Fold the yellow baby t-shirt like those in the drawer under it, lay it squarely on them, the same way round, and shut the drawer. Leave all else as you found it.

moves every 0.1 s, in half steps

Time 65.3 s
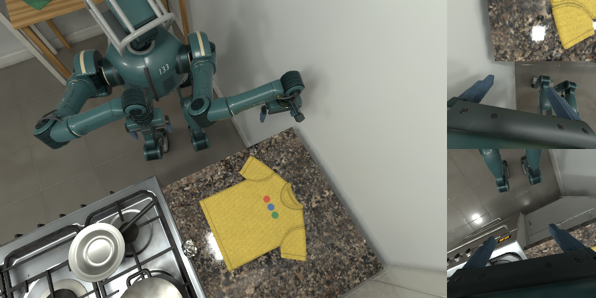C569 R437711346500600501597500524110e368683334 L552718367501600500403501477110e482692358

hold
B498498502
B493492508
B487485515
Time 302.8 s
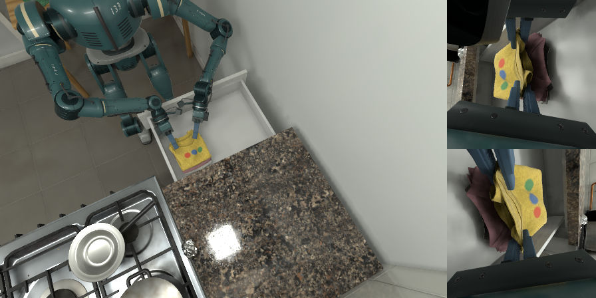C569 R447769354540563433531422445007e366695365 L469768366484559421494580560008e497726482

hold
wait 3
R501502498501500498507 L500500500500500500507
R501500498499500497518 L500500500500500500518
R501498496 L501496496
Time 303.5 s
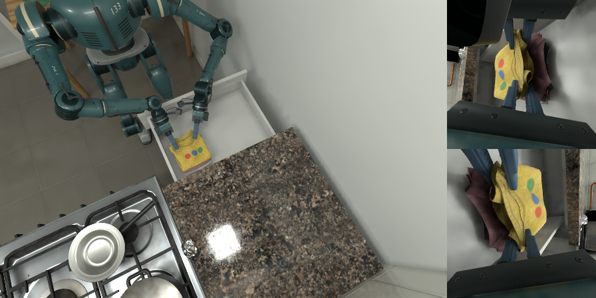C569 R447769354541562433530422445021e366696365 L469768366484558420494580560021e497726482

R502496494 L501498496502500501500
R505494493 L500496494
R504492495 L500494494
R500492500 L498492499
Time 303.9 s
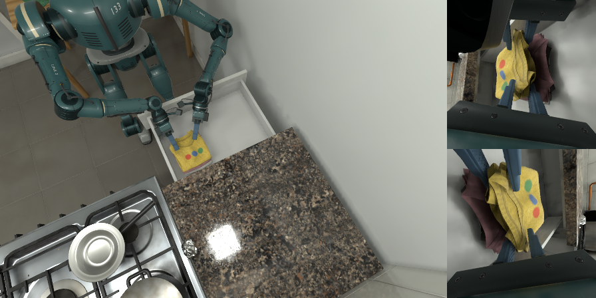C569 R448768353541562433530422445025e366695365 L469767365483559421494579560026e497726481

R496494505502500501500 L498494506502500501500
R494494509 L498494510
R496494509502500501500 L496492509502500501500
R496494511 L496492511
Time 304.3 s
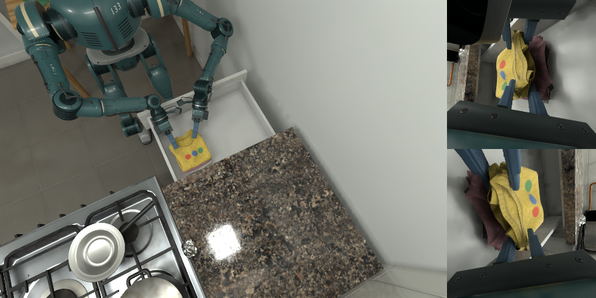C569 R447766354540563434530423444025e365694365 L469766367483560422493579561026e498725482

R494492510502502501500 L496492511502500501500
R493492512504500501500 L497494514
R492492514 L496492516504500501500
R492492514502500501500 L496492516
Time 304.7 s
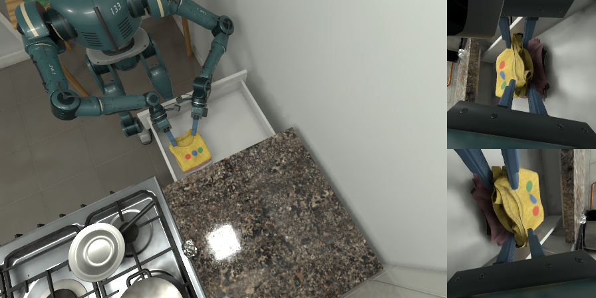C569 R446765357540565435531424443025e365693364 L468764370483561423493578563026e499723484

R492492514503502503500 L496490516504500501500
R492492514 L496492516
R492490514504500501500 L494490515504500501500
R492490514504500501500 L494490515503500503500
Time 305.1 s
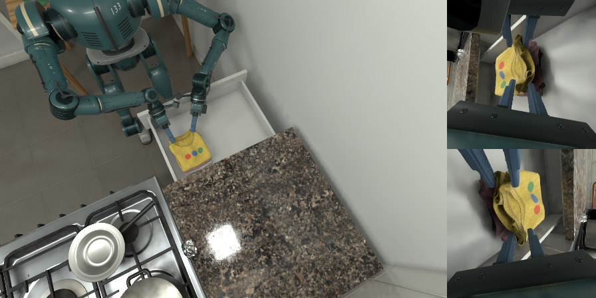C569 R444763360538567436531425441025e364691364 L467762373482563424492576564026e500722486

R492488514504500501500 L494488515503500503500
R494486515504500501500 L496486516504500501500
R493484512506500502500 L494484515504500501500
R494482510 L496482511506500502500
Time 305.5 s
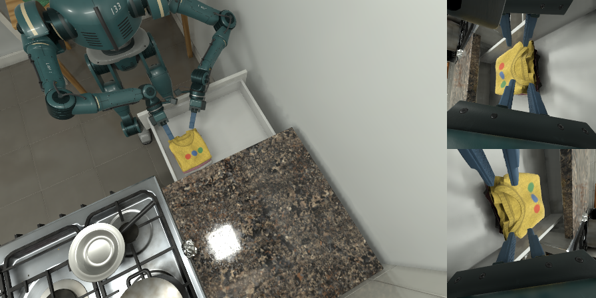C569 R442760363538569438532428439025e363689363 L465759376481564425491574566026e501719488

R496480509504500501500 L496480509506500502500
R497480507506500502500 L496478505506502502500
R499482504506500502500 L497482503
R499488502 L497488501502500501500
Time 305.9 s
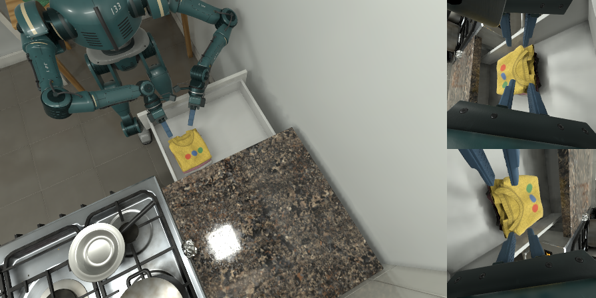C569 R442756364537572441533430437025e362687362 L465755377480566428490572569026e502717487

hold
hold
hold
R499492497499498502500 L501496498499500497503
R499484497501496503505 L501492496498500493497
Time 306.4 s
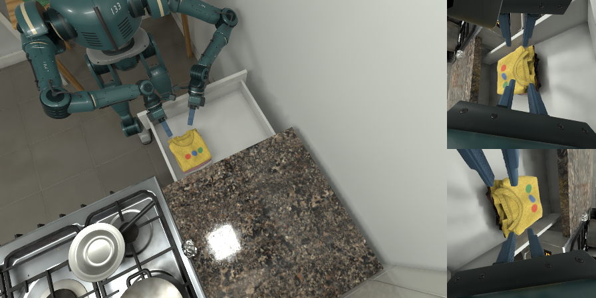C569 R442754364537572441534431437025e362686362 L465754378481567428490572569029e502717487

R497478497501496503500 L501490496496500488496
R495478496501496503500 L504490495497500486500
R491472494499496504500 L504488495497500486496
R491470494500494504500 L502486494495500485500
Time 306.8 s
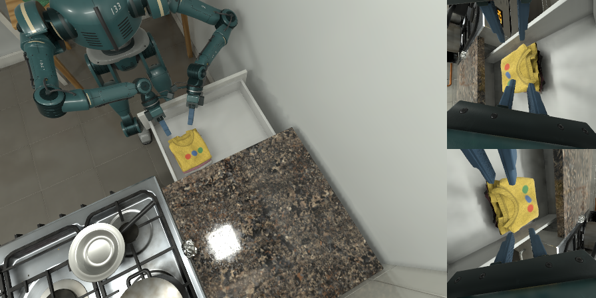C569 R441749363537573442537432437030e360682361 L465752377487567427497574568024e502717486

R490466492500494504500 L502486494493500484500
R487464489501494503505 L504486495493498484496
R484462485503494503500e474462494 L507484494492494488500
R483462484503494503506e467466491 L507482494488490491496
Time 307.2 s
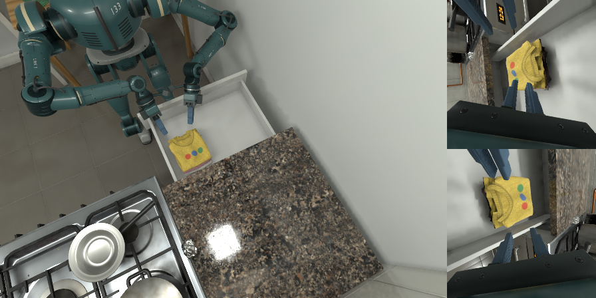C569 R438742361538574445542433439035e355676359 L466749375495564423504577564017e502718485

R481460484503492503500e462472492 L509482493486486497500
R478462480503492503505e458474492 L507482494486484499497
R476462480503494503500e457472494 L509484495485484500500
R476462480503494503505e458472496 L509484493485484500497
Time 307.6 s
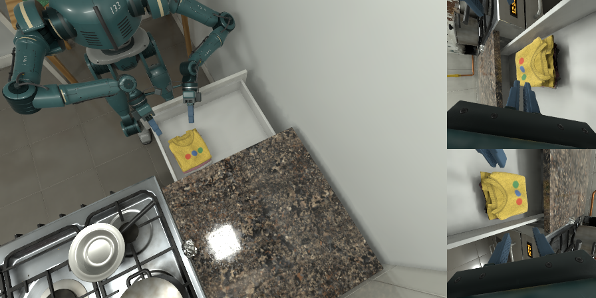C569 R434734357539576448547435440046e346670358 L468745374505556417499583556009e499721486

R476464480506494502500 L509486493486484503500
R478468480504496501504 L509486495487486501497
R481472482504496501500 L508488497489488500500
R484478487503496503500 L507490498491490501500
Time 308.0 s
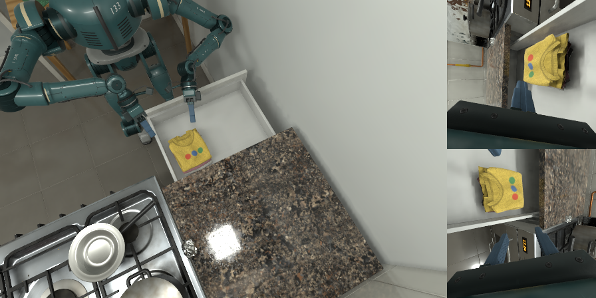C569 R429727353540578452550438440055e338665357 L470742373513548413493588547000e497726487

R490486492 L504494500493494502500
R497494497 L501498498
hold
hold
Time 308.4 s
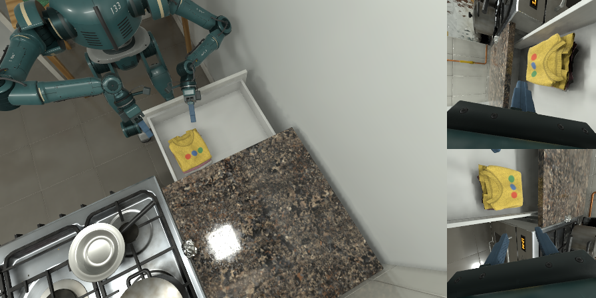C569 R428725352539579453551439440055e336664357 L470741373515545412492589544000e496727487

B498500500
B491500500
B478499500
B463498500
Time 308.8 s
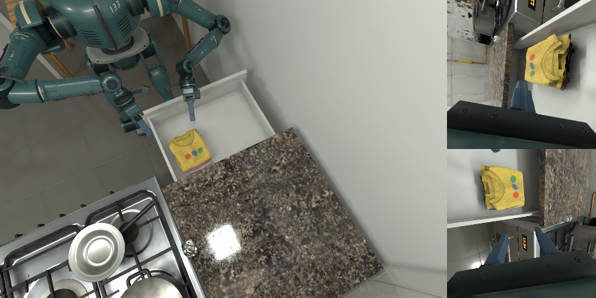C569 R426725355539579453551439439055e334664361 L468742376515545412492589545000e494727491

B451497500
B443496500
B442496500
B446497499
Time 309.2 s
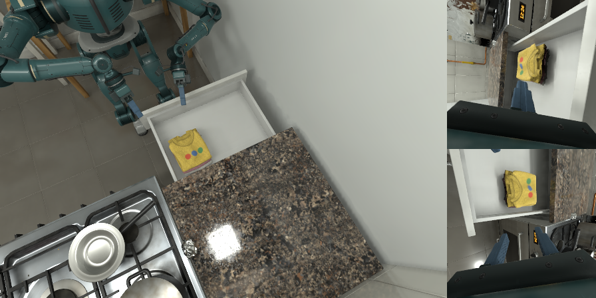C569 R415725375539579453551439440055e323664380 L457741396515545412492589544000e483727510

B455498499
L503502499 B467498500
B483499500
hold
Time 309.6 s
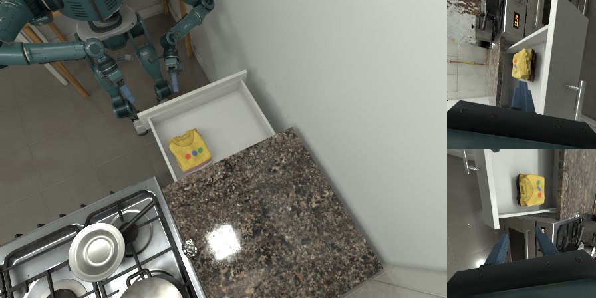C569 R407724389539579453551438440055e316664394 L449741409515545412492589544000e475727523

hold
hold
hold
hold
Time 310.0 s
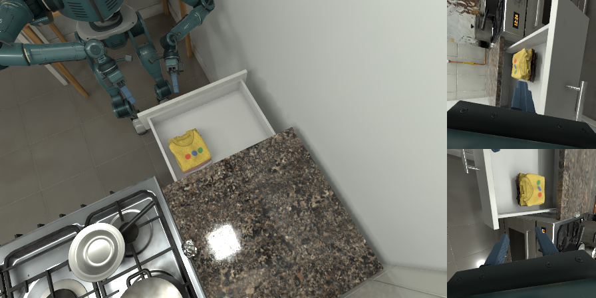C569 R408725388539579453551439440055e316664393 L450741408515545412492589544000e476727523

hold
L500504511496496499500
L500506522494492498500
L502506529492490499500
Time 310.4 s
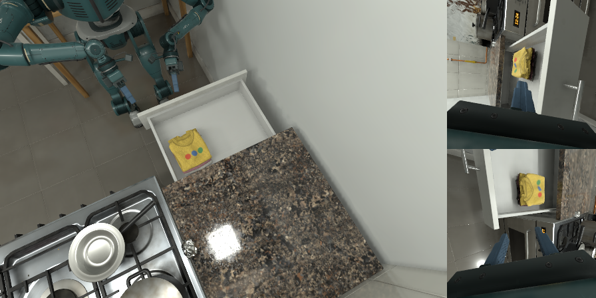C569 R407725388539579453551439440055e316664393 L450742411518543412491590542000e475728525

L502508529492490499500
L502512527493492497500
L505514526493492497500
L509518525492492499500
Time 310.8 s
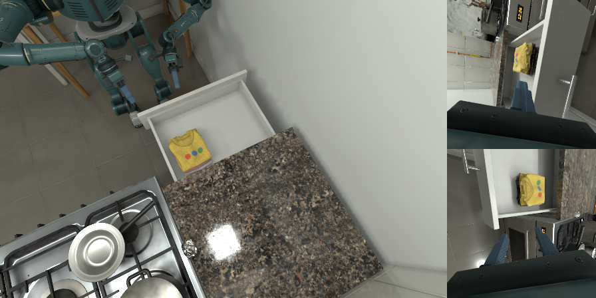C569 R407725388539579453551439440055e316664393 L450744416524538411490593537000e472730532

L509522525492492499500
L512528524493492497500
L515532523493492497500
L518536520493494497500
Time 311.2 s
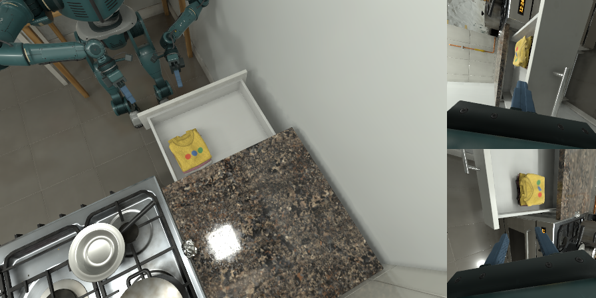C569 R407725388539579453551439440055e316664393 L453750422530532410490595531000e468732539

L519536518494494498500
L517536516494496498500
L518534514494496498500
L518532509
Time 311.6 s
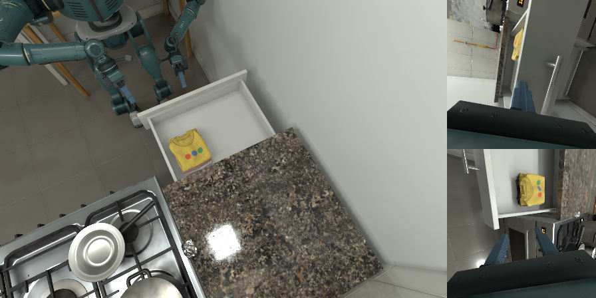C569 R407725388539579453551439440055e316664393 L457757425533528410491596526000e464734545

L517526507497498501500
L516522502
L514518501498498499500
L513514499
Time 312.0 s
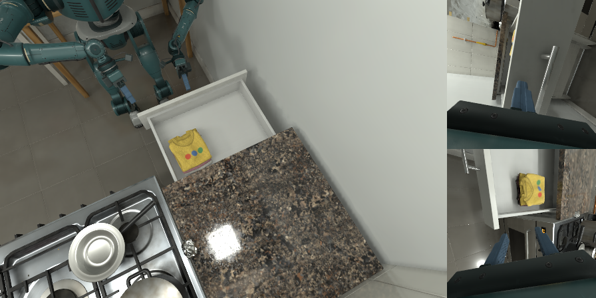C569 R407725388539579453551439440055e316664393 L460762426534526410491597524000e462735547

L512514496500498500500
L513510494
L514506493
L510502491
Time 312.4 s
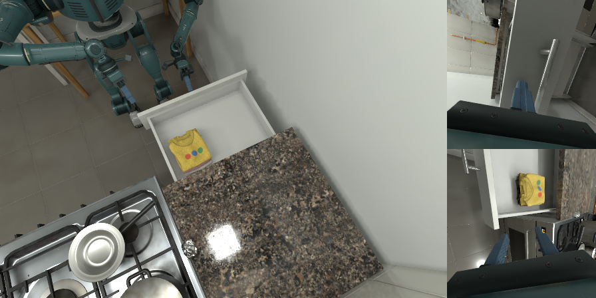C569 R407725388539579453551439440055e316664393 L463764425535526410490597524000e462735546

L508500490
L504500489
L504500489
L504500489
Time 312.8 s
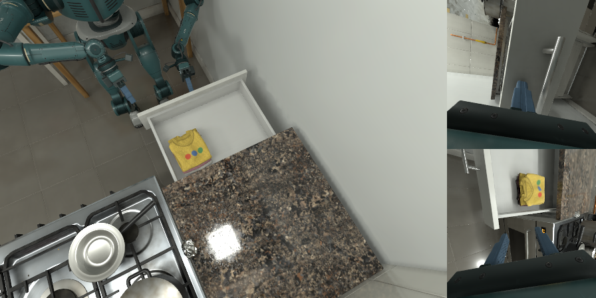C569 R407725388539579453551439440055e316664393 L464764423535526410490597524000e462736544

L507500488
L509500484
L507500481
L512500475
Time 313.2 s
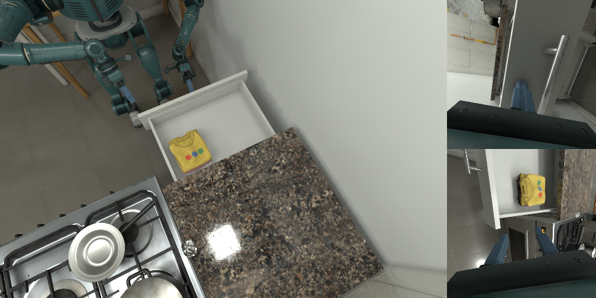C569 R407725388539579453551439440055e316664393 L466764420535526410490597524000e462737542

L514500471
L516500465
L517500462
L519500458
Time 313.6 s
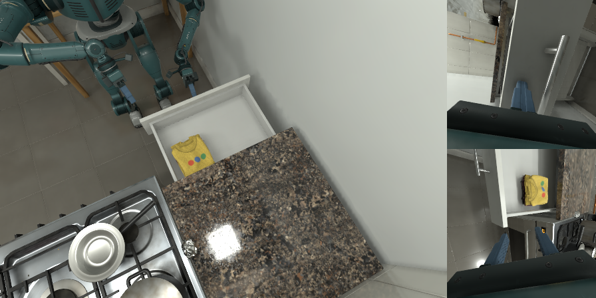C569 R407725388539579453551439440055e316664393 L469764414535526410490596524000e463738536

L520500456
L518500454
L518500454
L519500452
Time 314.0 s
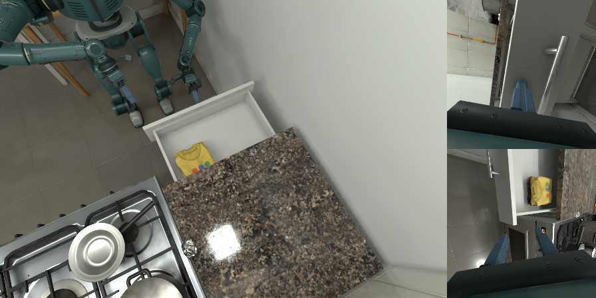C569 R408725388539579453551439440055e316664393 L474764404535526410490596524000e464739527

L522500451
L521500452
L518500454
L518500455
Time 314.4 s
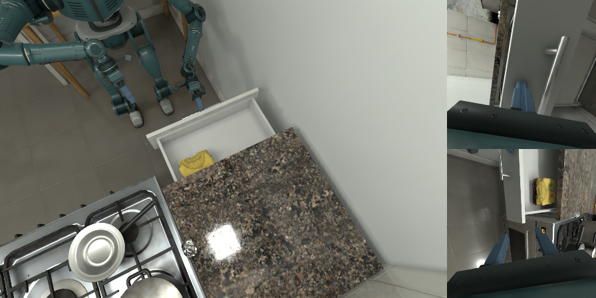C569 R407725388539579453551439440055e316664393 L478764395535526410490596524000e465739518

L517500457
L517502462
L514502465
L512502470
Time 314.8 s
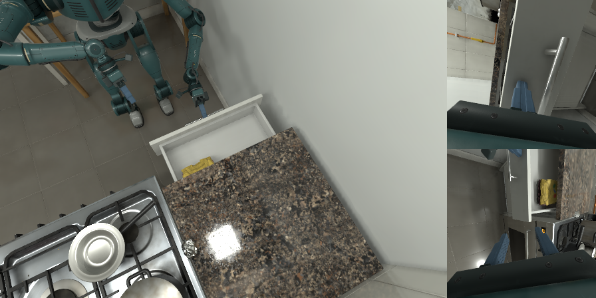C569 R407725388539579453551439440055e316664393 L482764387535526410490597524000e464739510

L510500476
L507500481
L505500487
L503500493
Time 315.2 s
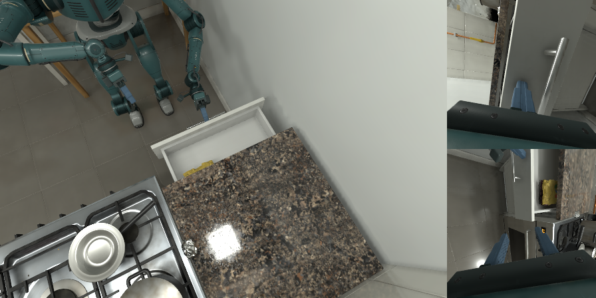C569 R407725388539579453551439440055e316664393 L484764383535526410490596524000e464738506

hold
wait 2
B501500500
B503500500
B505500500
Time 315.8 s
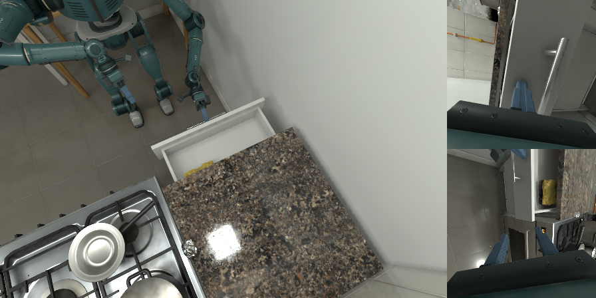C569 R408725388539579453551439440055e316664393 L484764383535526410490596524000e464738506

B506500500
B507500500
B508500500
B509500500
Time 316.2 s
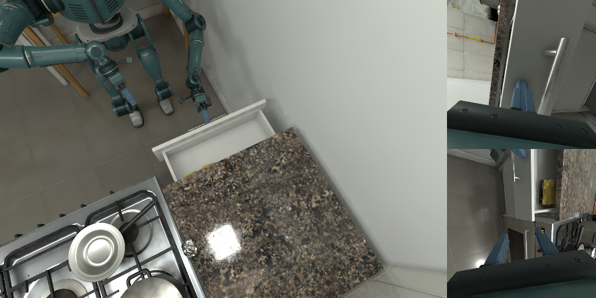C569 R409725385539579453551439440055e318664390 L485764380535526410490596524000e466738503

B510500500
B510500500
B511501500
B510501500
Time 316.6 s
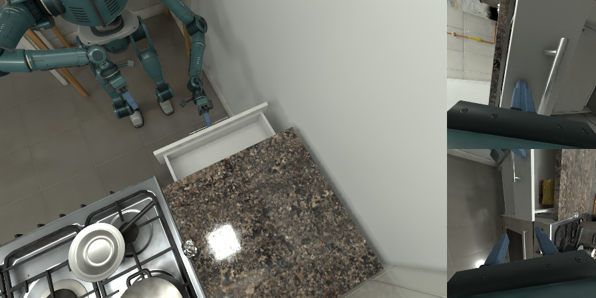C569 R411725381539579453551439440055e320664386 L487764376535526410490596524000e468738499

B510500500
B509500500
B508500500
B507500500
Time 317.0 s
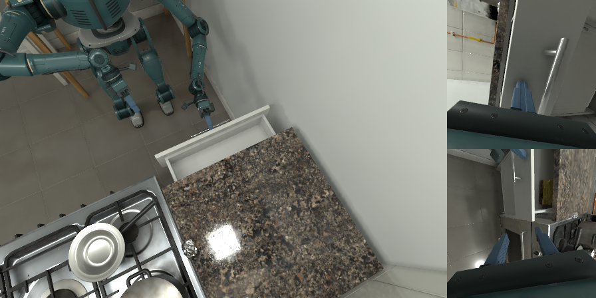C569 R413725377539579453551439440055e321664383 L489764372535526410490597524000e470738496

B506500500
B504500500
B502500500
hold
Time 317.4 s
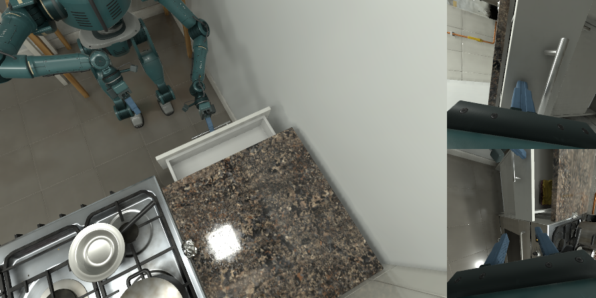C569 R414725376539579453551439440055e322664381 L490764371535526410490597524000e470738494

B502500500
B503500500
B505500500
B506500500
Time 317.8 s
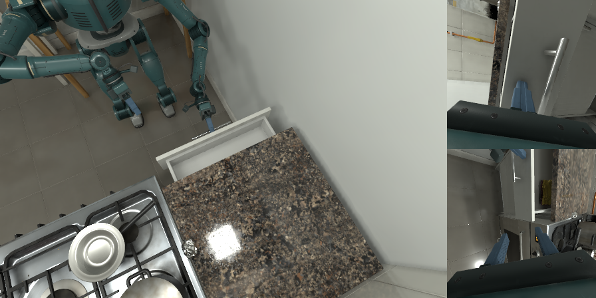C569 R414725375539579453551439440055e323664380 L490764370535526410490597524000e471738493

B507500500
B508500500
B509500500
B510500500
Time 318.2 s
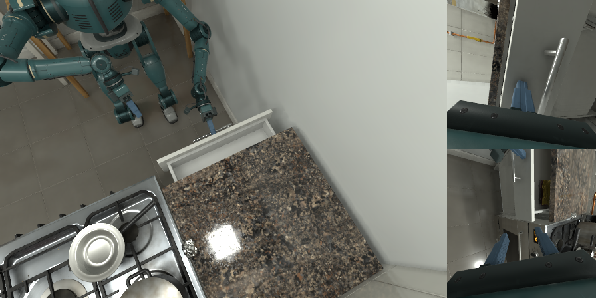C569 R416725372539579453551439440055e324664377 L492764367535526410490596524000e472738490

B511500500
B511501500
B510501500
B509500500
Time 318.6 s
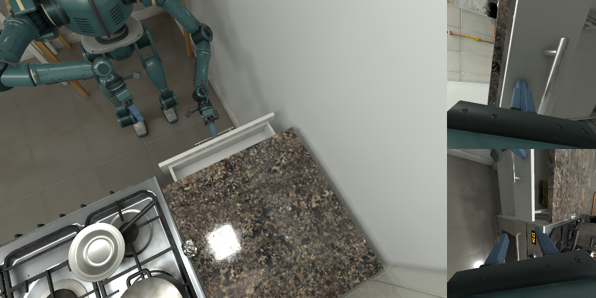C569 R418725368539579453551439440055e326664373 L494764363535526410490597524000e474738486

B509500500
B508500500
B507500500
B506500500
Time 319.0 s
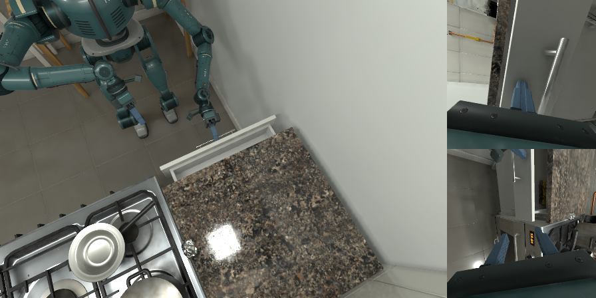C569 R419725365539579453551439440055e328664370 L496764360535526410490597524000e476738483

hold
B502500500
hold
B502500500
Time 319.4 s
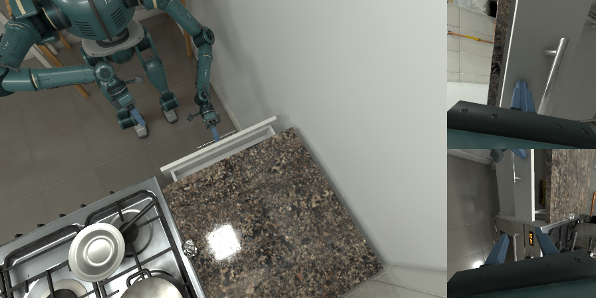C569 R420725364539579453551439440055e328664369 L496764359535526410490597524000e476738482

B503500500
B505500500
B506500500
B508500500
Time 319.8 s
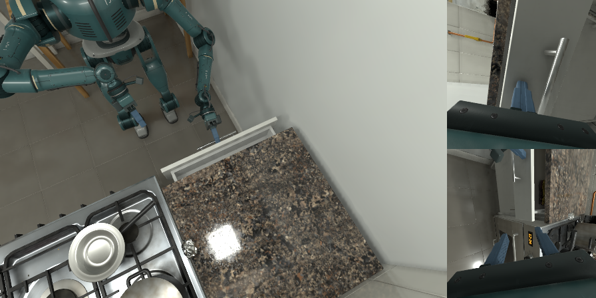C569 R420725362539579453551439440055e329664368 L497764357535526410490597524000e477738481

B509500500
B509500500
B510500500
B510500500
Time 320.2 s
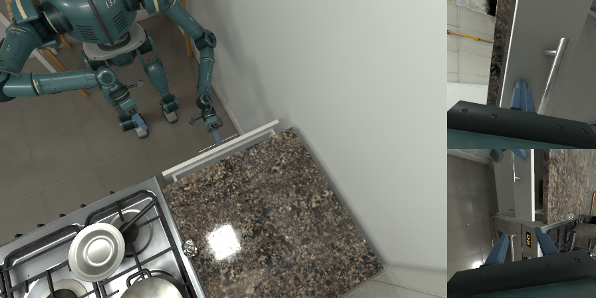C569 R422725359539579453551439440055e331664364 L499764354535526410490597524000e479738477

B511501500
B510501500
B510500500
B509500500
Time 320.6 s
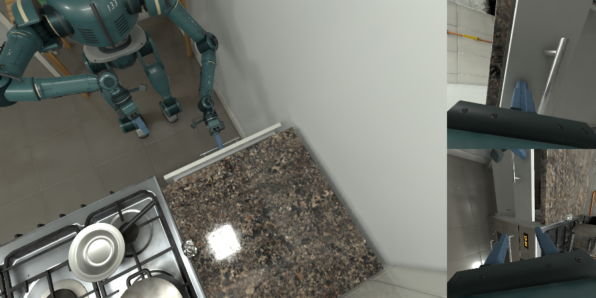C569 R424725355539579453551439440055e333664360 L501764350535526410490597524000e481738473

B508500500
B506500500
B504500500
B503500500
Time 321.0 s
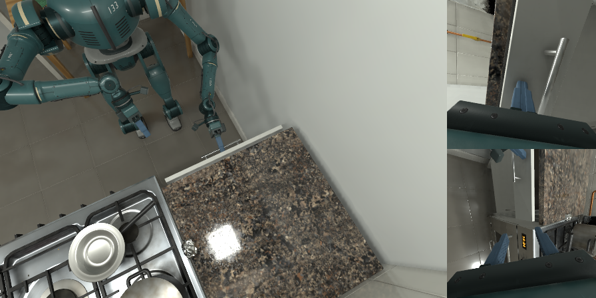C569 R425725352539579453551439440055e334664358 L502764347535526410490597524000e482738471

hold
B502500500
B503500500
B505500500
